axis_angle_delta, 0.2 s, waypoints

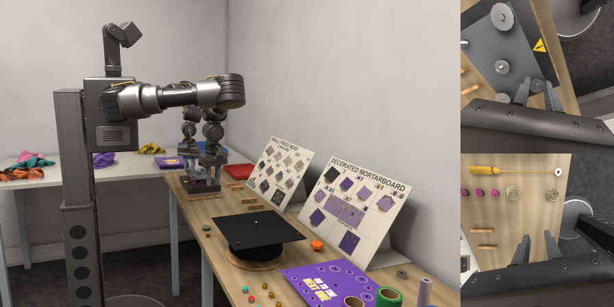R 417 -168 167, 0 0 -100, -95 -31 0, 29. L 380 236 111, 0 0 -100, -84 54 0, 28. Base. Camera 129 -1496 611, 25 94 -23, 97 -26 1

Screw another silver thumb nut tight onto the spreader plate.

right position: 0.0 0.0 0.0; rotation: -0.72 -0.49 0.49 0.1
left position: 0.0 -0.1 0.1; rotation: 0.00 0.00 -1.00 42.5; gripper: 3.8
base: 0.0 0.0 0.0
